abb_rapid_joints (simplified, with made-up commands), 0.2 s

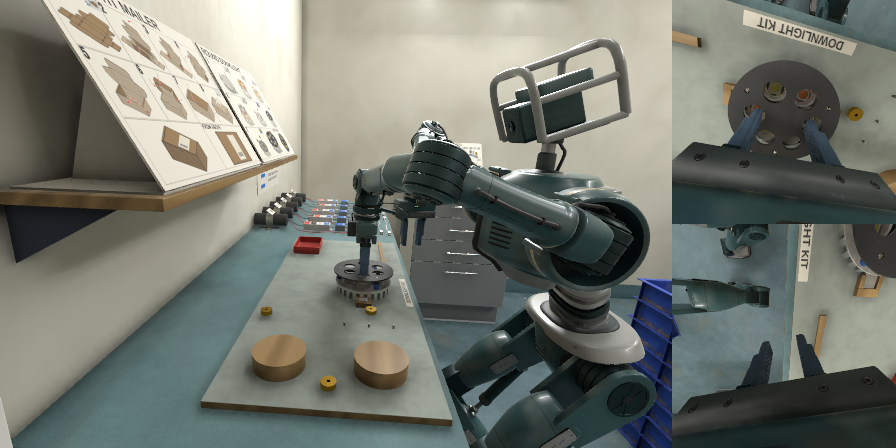R joints 139 44 -122 137 -62 71 -27, 288 -155 99, 1 0 -100, 97 26 1, 35. L joints 113 14 -107 95 -69 79 -104, 426 4 77, 0 1 -100, -1 100 1, 59. Torso joints 251. Base. Camera 455 828 392, 5 -97 -25, -100 -6 3
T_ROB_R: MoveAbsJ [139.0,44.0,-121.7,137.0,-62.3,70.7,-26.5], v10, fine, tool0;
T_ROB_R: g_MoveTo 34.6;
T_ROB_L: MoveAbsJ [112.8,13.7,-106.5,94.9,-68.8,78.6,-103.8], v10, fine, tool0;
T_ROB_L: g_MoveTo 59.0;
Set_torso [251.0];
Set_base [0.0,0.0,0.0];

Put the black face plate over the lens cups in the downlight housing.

T_ROB_L: MoveAbsJ [112.8,13.7,-106.6,95.0,-68.9,78.5,-103.7], v10, fine, tool0;
T_ROB_L: g_MoveTo 52.5;
Set_base [-0.1,0.0,0.0];
